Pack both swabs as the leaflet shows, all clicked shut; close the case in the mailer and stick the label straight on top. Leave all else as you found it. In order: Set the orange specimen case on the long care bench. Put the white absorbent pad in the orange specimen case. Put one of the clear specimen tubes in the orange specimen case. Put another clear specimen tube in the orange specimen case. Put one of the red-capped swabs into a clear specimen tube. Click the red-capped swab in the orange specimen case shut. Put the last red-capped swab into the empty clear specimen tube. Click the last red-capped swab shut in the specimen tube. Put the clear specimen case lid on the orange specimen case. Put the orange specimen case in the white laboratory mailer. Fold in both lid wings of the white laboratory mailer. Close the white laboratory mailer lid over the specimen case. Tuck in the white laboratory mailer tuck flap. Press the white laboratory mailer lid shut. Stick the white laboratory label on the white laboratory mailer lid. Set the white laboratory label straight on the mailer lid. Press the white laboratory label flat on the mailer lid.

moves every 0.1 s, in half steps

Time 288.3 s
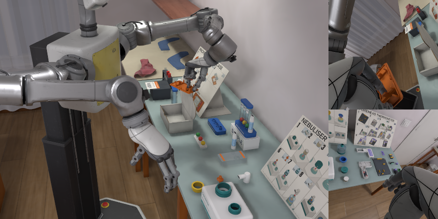C528 R495640428486598510582517445104t509490633i525612635m506613635r489613631e390581435 L529649578474596486565507424009t516467634i517434636m507452568r489454561e548597651

B521465496
B516473497
B511482498
B506490499
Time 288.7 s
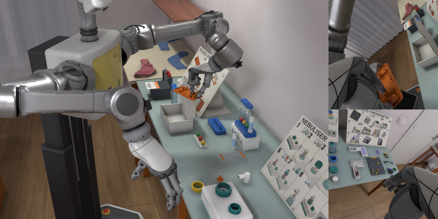C528 R496640416486598510582518445104t509490633i525612635m506613635r489613631e392581422 L532649566474596487564507424009t516467634i517434636m507452568r489454561e552597637

hold
hold
hold
hold
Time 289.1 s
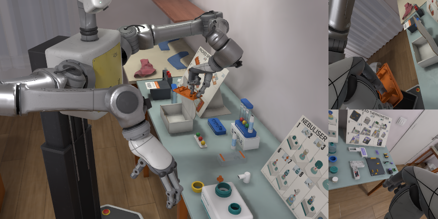C528 R496640417486598510582517445104t509490633i525612635m506613635r489613631e392581421 L532649566474595486564507424009t516467634i517434636m507452568r489454561e552597636

hold
hold
hold
hold
